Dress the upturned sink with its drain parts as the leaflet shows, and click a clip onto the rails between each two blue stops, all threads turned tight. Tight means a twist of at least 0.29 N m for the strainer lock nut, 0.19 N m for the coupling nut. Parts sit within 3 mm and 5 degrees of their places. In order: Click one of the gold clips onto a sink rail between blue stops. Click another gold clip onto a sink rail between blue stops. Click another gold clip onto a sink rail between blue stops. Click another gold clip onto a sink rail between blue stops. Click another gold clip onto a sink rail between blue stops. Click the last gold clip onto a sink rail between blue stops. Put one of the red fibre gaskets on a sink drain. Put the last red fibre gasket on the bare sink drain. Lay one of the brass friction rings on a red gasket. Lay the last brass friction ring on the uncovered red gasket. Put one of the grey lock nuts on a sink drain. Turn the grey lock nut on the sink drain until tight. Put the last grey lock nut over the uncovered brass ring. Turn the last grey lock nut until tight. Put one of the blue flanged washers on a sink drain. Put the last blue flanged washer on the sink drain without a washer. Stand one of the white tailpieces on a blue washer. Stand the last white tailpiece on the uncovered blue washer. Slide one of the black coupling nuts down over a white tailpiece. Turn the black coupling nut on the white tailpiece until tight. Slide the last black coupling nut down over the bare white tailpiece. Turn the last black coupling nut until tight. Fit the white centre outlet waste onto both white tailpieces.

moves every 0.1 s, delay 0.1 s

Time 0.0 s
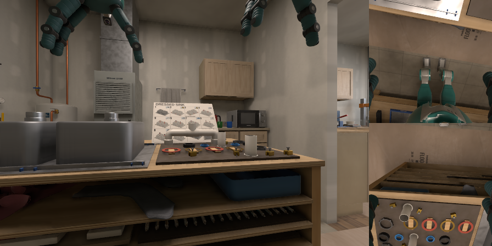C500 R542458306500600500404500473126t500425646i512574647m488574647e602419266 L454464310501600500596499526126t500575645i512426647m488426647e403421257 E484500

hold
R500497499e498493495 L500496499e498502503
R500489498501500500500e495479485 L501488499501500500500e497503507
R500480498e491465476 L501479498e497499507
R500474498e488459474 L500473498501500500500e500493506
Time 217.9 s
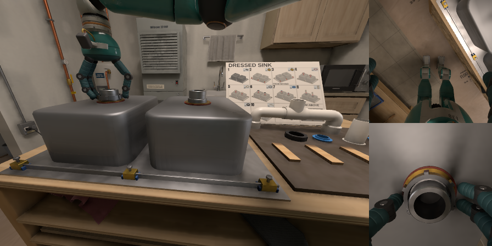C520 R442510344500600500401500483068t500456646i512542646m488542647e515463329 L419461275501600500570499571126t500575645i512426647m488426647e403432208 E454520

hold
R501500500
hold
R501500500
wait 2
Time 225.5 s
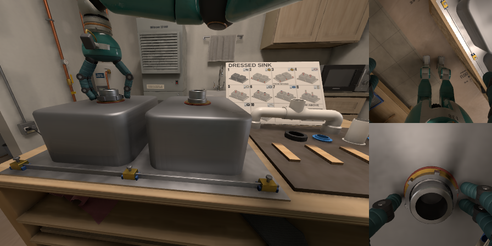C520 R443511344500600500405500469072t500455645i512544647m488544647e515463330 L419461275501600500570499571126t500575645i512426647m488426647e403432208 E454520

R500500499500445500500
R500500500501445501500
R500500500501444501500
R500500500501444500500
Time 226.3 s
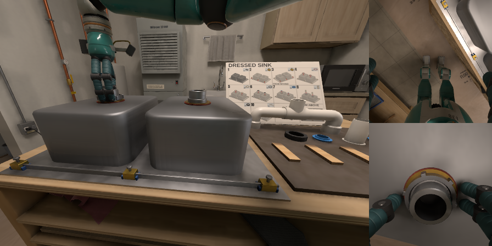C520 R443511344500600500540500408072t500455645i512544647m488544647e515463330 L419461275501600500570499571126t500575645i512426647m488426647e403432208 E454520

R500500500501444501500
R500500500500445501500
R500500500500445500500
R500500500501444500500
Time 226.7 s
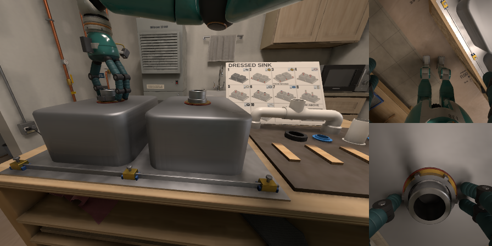C520 R443511344500600500595500469072t500455645i512544647m488544647e515463330 L419461275501600500570499571126t500575645i512426647m488426647e403432208 E454520

R500500500501444501500
R500500500501445501500
R500500500501445500500
R500500500501444500500
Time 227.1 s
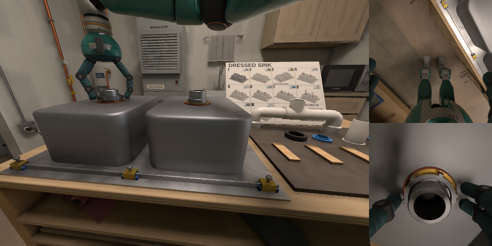C520 R443511344500600500586500551072t500455645i512544647m488544647e515463330 L419461275501600500570499571126t500575645i512426647m488426647e403432208 E454520

R499500500500444500500
R500500500500444500500
R500500500500445500500t500504500i500496500m500496500
R500500500501445501500t500505500i500495500m500495500
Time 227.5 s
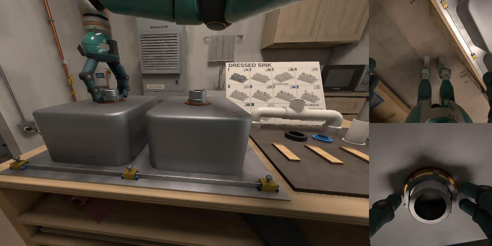C520 R443511344500600500519500598072t500455645i512544647m488544647e515463329 L419461275501600500570499571126t500575645i512426647m488426647e403432208 E454520

R500500500501448501500t500505500i500495500
R500500500500468500500t500505500i500495500m500495500
R500500500500489500500t500505500i500495500m500495500
R500500500500498500500t500505500i500495500m500495500
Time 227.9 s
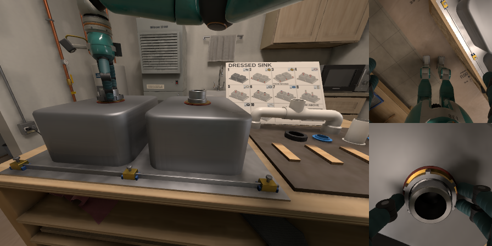C520 R443511344500600500452500588062t500460645i512539647m488539647e515463330 L419461275501600500570499571126t500575645i512426647m488426647e403432208 E454520

Rt500501500i500499500m500499500
Rt500505499i500497499m500497499
R500500500500504500500t500509499i500493499m500493499
R500500500500523500500t500512498i500491498m500491498
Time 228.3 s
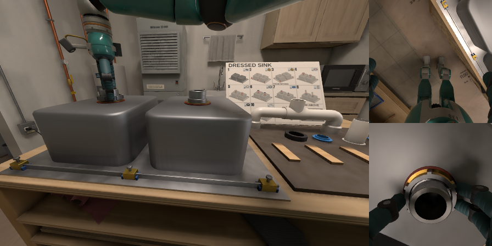C520 R443511344500600500451500587058t500462645i512537647m488537647e515463330 L419461275501600500570499571126t500575645i512426647m488426647e403432208 E454520

R500500500500544500500i500492499
R500500500499554500500t500512498i500491499m500490499
R500500500499556500500i500492499
R500500500499556499500
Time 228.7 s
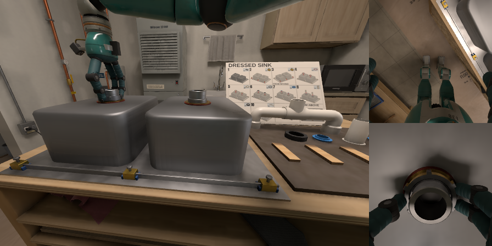C520 R443511344500600500514500599057t500463645i512536646m488537646e515463330 L419461275501600500570499571126t500575645i512426647m488426647e403432208 E454520

R500500500499555499500
R500500500500555500500
R500500500500556500500
R500500500499556500500
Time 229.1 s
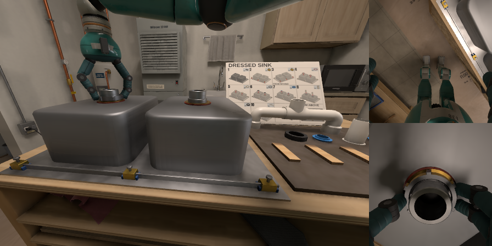C520 R443511343500600500583500556057t500463645i512536646m488537647e515463330 L419461275501600500570499571126t500575645i512426647m488426647e403432208 E454520

R500500500499556500500
R500500500499556500500
R501500500499556500500
R501500500499555499500
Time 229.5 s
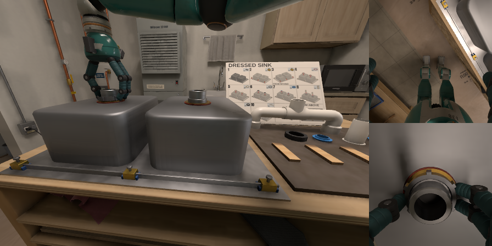C520 R442511343500600500597500474057t500463645i512536646m488537647e515463330 L419461275501600500570499571126t500575645i512426647m488426647e403432208 E454520

R500500500499555499500
R500500500500556500500
R501500500500556500500
R501500500499556499500
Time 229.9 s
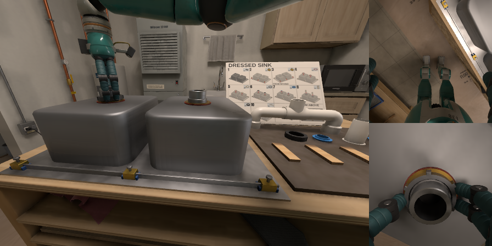C520 R442511343500600500545500411057t500462645i512536646m488537647e515463330 L419461275501600500570499571126t500575645i512426647m488426647e403432208 E454520

R501500500499556499500
R501500500499555500500
R501500500499555500500
R501500500499556499500
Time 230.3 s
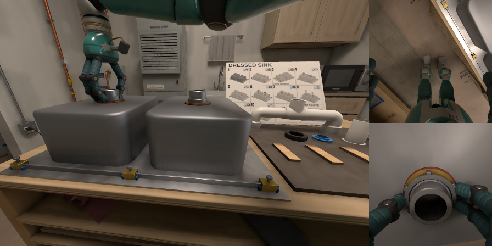C520 R443511344500600500464500407057t500463645i512536646m488537647e515463330 L419461275501600500570499571126t500575645i512426647m488426647e403432208 E454520

R500500500499556499500t500509499i500494500m500493499
R500500500500556500500t500503500i500498500m500497500
R501500500500552500500t500499500i500501500m500501500
R501500500499532500500t500498500i500502500m500502500
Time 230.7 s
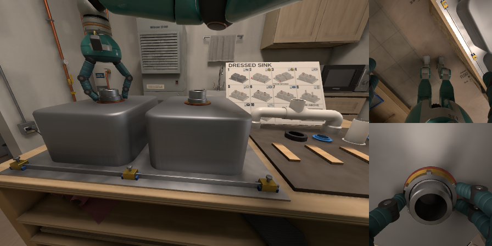C520 R442511344500600501406500465058t500462645i512537647m488538647e515463330 L419461275501600500570499571126t500575645i512426647m488426647e403432208 E454520

R500500500499511500500t500496500i500503500m500503500
R500500500500502500500t500495500i500504500m500503500
Rt500494500i500506500m500505500
Rt500496500m500504500
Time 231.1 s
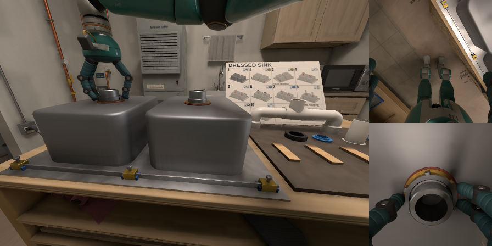C520 R443511343500600500401500483065t500458645i512540647m488541647e515463330 L419461275501600500570499571126t500575645i512426647m488426647e403432208 E454520

hold
R500500500500496500500m500501500
R500500500500475500500
R500500500500454500500
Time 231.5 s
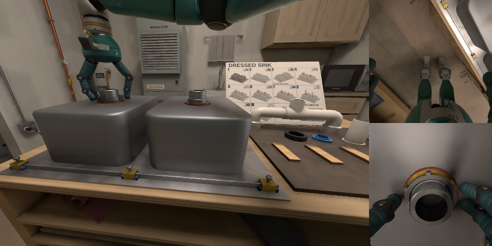C520 R443511344500600500403500476072t500455645i512544647m488544647e515463330 L419461275501600500570499571126t500575645i512426647m488426647e403432208 E454520

R500500500501444501500
R500500500501442501500
R500500500501442500500
R500500500501442500500
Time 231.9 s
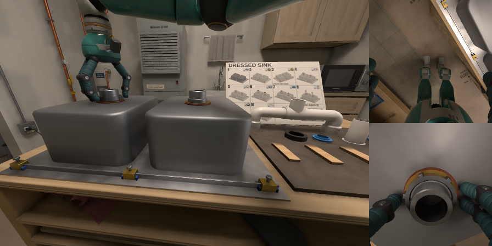C520 R443511344500600500453500412072t500455645i512544647m488544647e516463330 L419461275501600500570499571126t500575645i512426647m488426647e403432208 E454520

R500500500500441500500
R500500500500441500500
R499500500501442500500
R499500500501442501500
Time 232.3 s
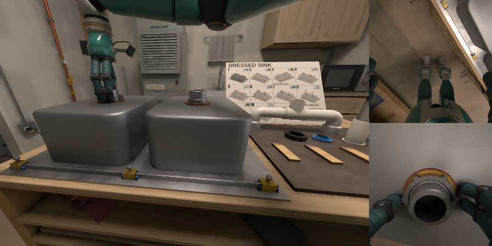C520 R443511344500600500539500408072t500455645i512544647m488544647e515463330 L419461275501600500570499571126t500575645i512426647m488426647e403432208 E454520

R500500500500442501500
R501500500501442500500
R500500500501442500500
R500500500501442500500
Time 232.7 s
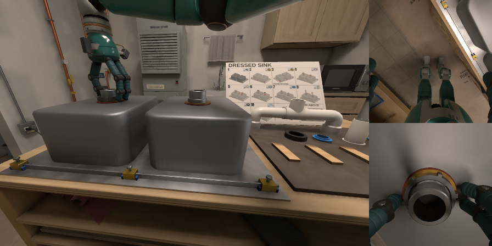C520 R443511344500600500596500471072t500455645i512544647m488544647e515463330 L419461275501600500570499571126t500575645i512426647m488426647e403432208 E454520

R500500500500442501500
R500500500500442501500
R500500500501442500500
R500500500501441500500
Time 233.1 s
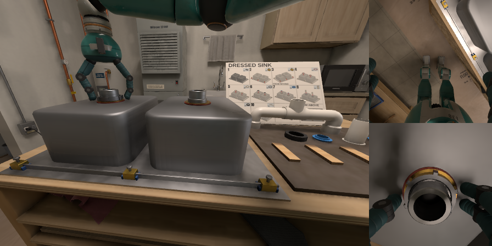C520 R443511344500600500583500556072t500455645i512544647m488544647e515463330 L419461275501600500570499571126t500575645i512426647m488426647e403432208 E454520

R500500500500441500500
R500500500500442501500
R500500500501442501500
R500500500501442500500t500504500i500496500m500496499
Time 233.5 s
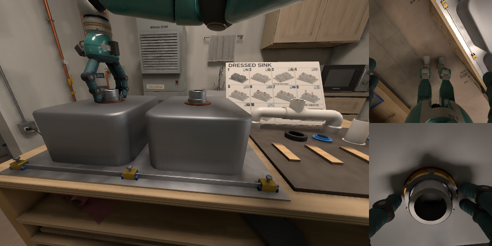C520 R443511344500600500509500600072t500455645i512544647m488544647e515463330 L419461275501600500570499571126t500575645i512426647m488426647e403432208 E454520

R500500500501442500500t500505500i500495500
R500500500500446500500t500505500i500495500m500495500
R500500500500466500500t500505500i500495500m500495500
R500500500500488500500t500505500i500495500m500495500
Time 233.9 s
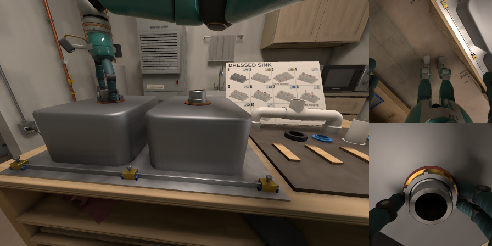C520 R443511344500600500434500575063t500460645i512540647m488540646e515463330 L419461275501600500570499571126t500575645i512426647m488426647e403432208 E454520

Rt500505500i500495500m500495500
R500500500t500501500i500499500m500499500
R500500500500504500500t500506499i500495499m500495499
R500500500500524500500t500514498i500490499m500490499
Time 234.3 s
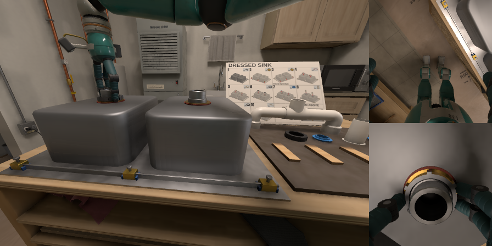C520 R443511344500600500432500573059t500461646i512538647m488538647e515463330 L419461275501600500570499571126t500575645i512426647m488426647e403432208 E454520

R500500500500545500500t500522495i500484497m500484497
R500500500499555500500m500483497
R500500500499557500500t500523494i500483497m500482497
R500500500499557500500
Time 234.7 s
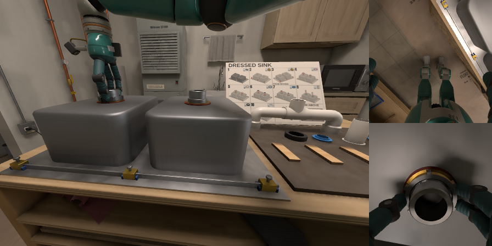C520 R443511343500600500491500600056t500463645i512536646m488537646e515463330 L419461275501600500570499571126t500575645i512426647m488426647e403432208 E454520

R500500500500557500500
R500500501499558499500i500484497
R500500501499558499500
R500500500499557500500
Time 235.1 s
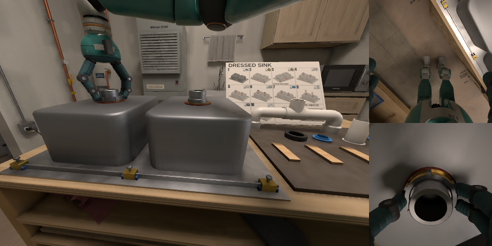C520 R442511343500600500570500571056t500463645i512535646m488537646e515463330 L419461275501600500570499571126t500575645i512426647m488426647e403432208 E454520

R501500500500557500500
R501500501499557500500
R501500500499555500500
R501500500499545500500
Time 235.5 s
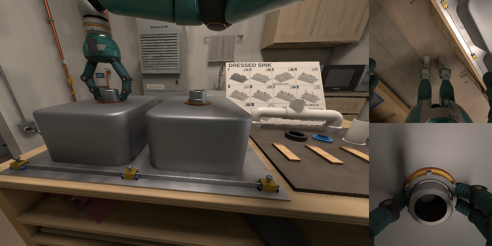C520 R442511344500600500600500493056t500463645i512535646m488537646e515463330 L419461275501600500570499571126t500575645i512426647m488426647e403432208 E454520

R501500500500533500500
R501500500500528500500
R501500500500527500500
R501500500499526500500
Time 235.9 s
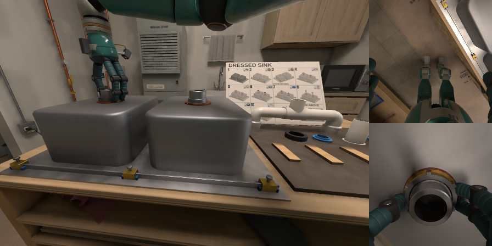C520 R442511344500600500583500445056t500463645i512535646m488537646e515463330 L419461275501600500570499571126t500575645i512426647m488426647e403432208 E454520

R501500500499526500500
R501500500500527500500
R501500500500527500500
R501500500500527500500
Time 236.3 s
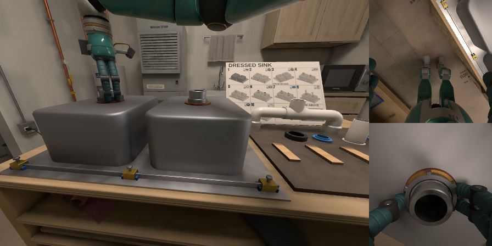C520 R442512344500600500555500416056t500463645i512535646m488537646e515463330 L419461275501600500570499571126t500575645i512426647m488426647e403432208 E454520

R501500500499527500500
R501500500499526499500
R501500500500526499500
R501500499500527500500
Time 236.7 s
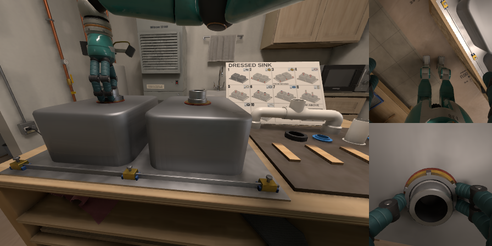C520 R443512344500600500518500402056t500463645i512535646m488537646e515463330 L419461275501600500570499571126t500575645i512426647m488426647e403432208 E454520

R501500499500527500500
R501500499499527500500
R500500499499527500500
R500500500500526500500
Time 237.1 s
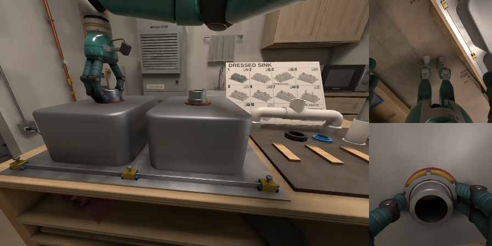C520 R443512344500600500476500403056t500463645i512535646m488537646e515463330 L419461275501600500570499571126t500575645i512426647m488426647e403432208 E454520

R500500499500524500500
R500500499499516500500
hold
R500500500500501500500
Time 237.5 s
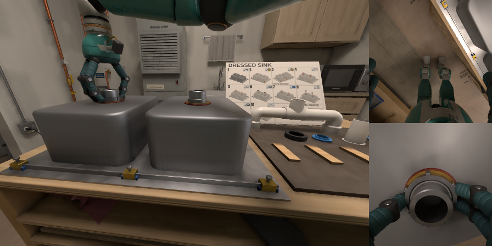C520 R443512344500600500450500413056t500463645i512535646m488537647e515463330 L419461275501600500570499571126t500575645i512426647m488426647e403432208 E454520

hold
hold
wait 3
R500500500500507500500
R500500500500513500500
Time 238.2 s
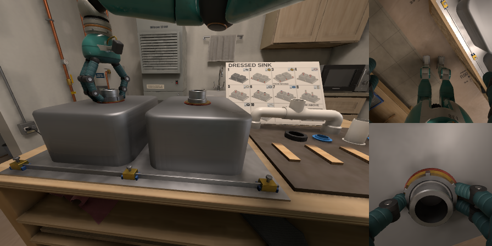C520 R443512344500600500449500414056t500463645i512535646m488538647e515463330 L419461275501600500570499571126t500575645i512426647m488426647e403432208 E454520

R499500500500515500500
R499500501500515500500i500486498m500480497
R498500501500510500500
R499500501500505500500
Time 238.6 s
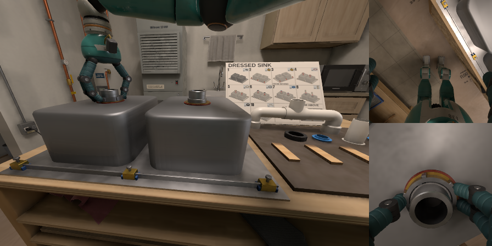C520 R443512343500600500434500425056t500463645i512534646m488539647e515463330 L419461275501600500570499571126t500575645i512426647m488426647e403432208 E454520

R499500501
hold
hold
R499500500500508500500
R499500500500513500500
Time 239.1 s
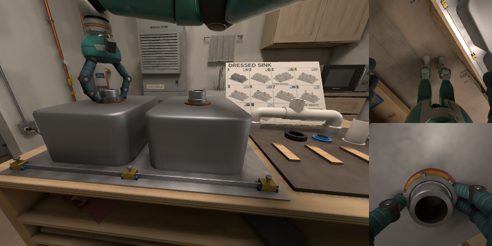C520 R443512343500600500433500426056t500464645i512535647m488539647e515463330 L419461275501600500570499571126t500575645i512426647m488426647e403432208 E454520

R500500500500509500500
hold
hold
R500500500500500500500t500511498i500492499m500490499
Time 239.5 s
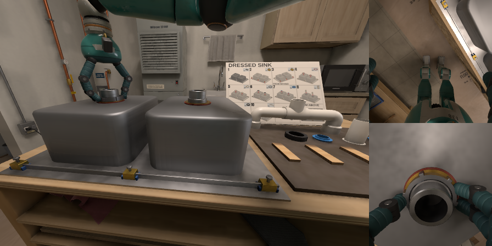C520 R443512344500600500426500433056t500463645i512535647m488538647e515463330 L419461275501600500570499571126t500575645i512426647m488426647e403432208 E454520

R500500500500497500500t500499500i500499500m500499500
Rt500498500i500501500m500501500
Rt500498500i500503500m500503500
Rt500497500i500504500m500504500
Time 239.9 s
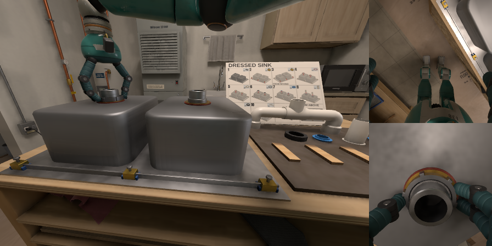C520 R442512344500600500428499430059t500461645i512536647m488539647e515463330 L419461275501600500570499571126t500575645i512426647m488426647e403432208 E454520

Rt500494500i500508500m500507500
Rt500494500m500505500
Rt500496500m500501500
hold
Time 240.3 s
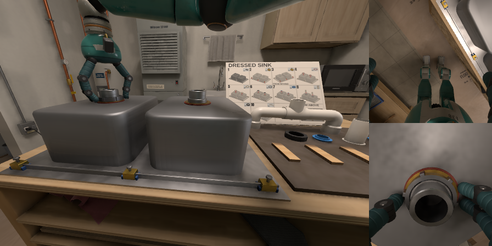C520 R443512344500600500428500431070t500456645i512542647m488545647e515463330 L419461275501600500570499571126t500575645i512426647m488426647e403432208 E454520

R500498500
R500495500
R500490500
R500486500
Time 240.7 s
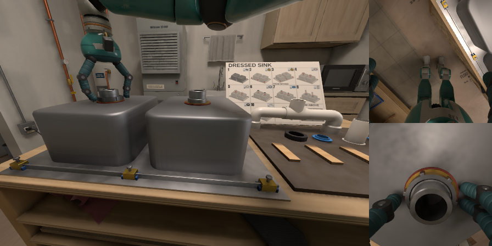C520 R443511344500600500428500431072t500455645i512544647m488544647e515463330 L419461275501600500570499571126t500575645i512426647m488426647e403432208 E454520

R500480500
R500476500
R500476500
R500478500t500499500m500501499
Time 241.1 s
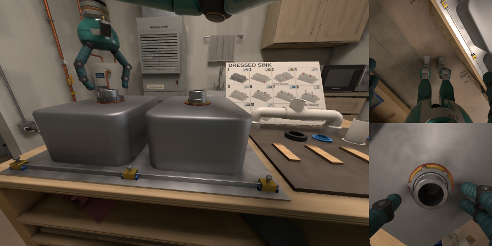C520 R443502344500600500428499431072t500455645i512544647m488544647e514459329 L419461275501600500570499571126t500575645i512426647m488426647e403432208 E454520

R500483500
R500488499
R500494500
hold
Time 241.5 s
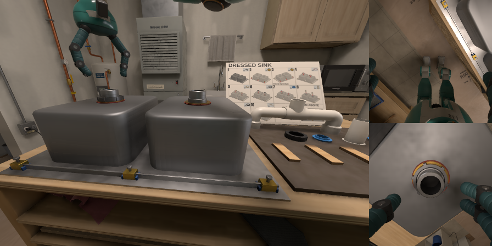C520 R443495343500600499428499431073t500454645i512544647m488545646e513455328 L419461275501600500570499571126t500575645i512426647m488426647e403432208 E454520

hold
hold
B497497497
B491491490
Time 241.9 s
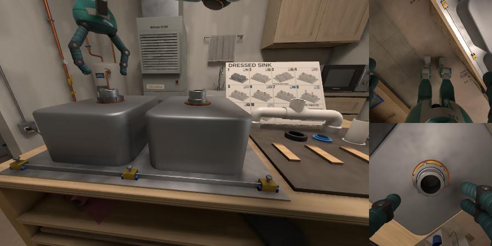C520 R443494344500600499428499431074t500454645i512544647m488545646e513454328 L419461275501600500570499571126t500575645i512426647m488426647e403432208 E454520

B483483481
B477477474
B472472469
B469470467
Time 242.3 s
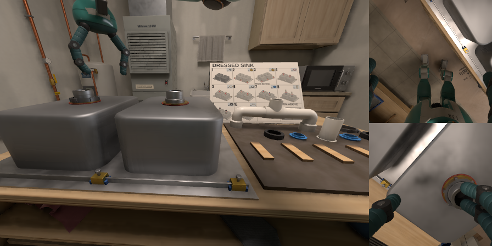C520 R443494344500600500428499431074t500454645i512544647m488545646e510454327 L419461275501600500570499571126t500575645i512426647m488426647e401432206 E454520

R500500499 B468469466
B470471467
B473474470
B478478475
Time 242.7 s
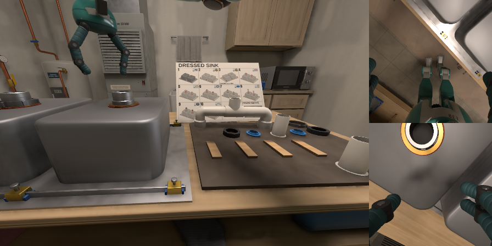C520 R443494343499600499428499431074t500454645i512544647m488545646e509454327 L420460275501600500570499571126t500575645i512426647m488426647e400432206 E454520

B485484482
B492492491
hold
hold
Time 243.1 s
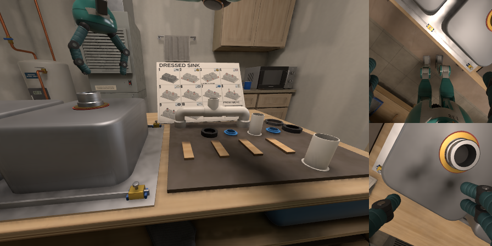C520 R443494343499600499428499431074t500454645i512544647m488545646e513454327 L420460275501600500570500571126t500575645i512426647m488426647e402431208 E454520

hold
hold
hold
hold
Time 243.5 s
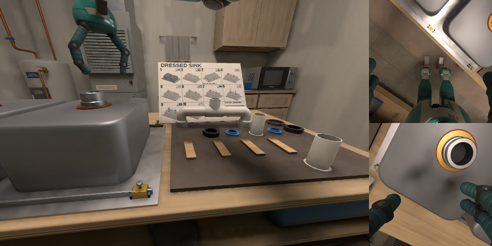C520 R443494343500600499428499431074t500454645i512544647m488545646e513454327 L419461275501600500570499571126t500575645i512426647m488426647e403432208 E454520

hold
hold
hold
hold
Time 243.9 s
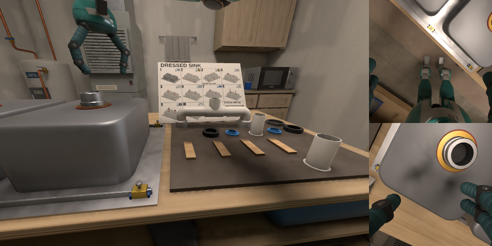C520 R443494343500600500428499431074t500454645i512544647m488545646e513454328 L419461275501600500570499571126t500575645i512426647m488426647e403432208 E454520

R507500501
R515501503
R527501506
R538502508
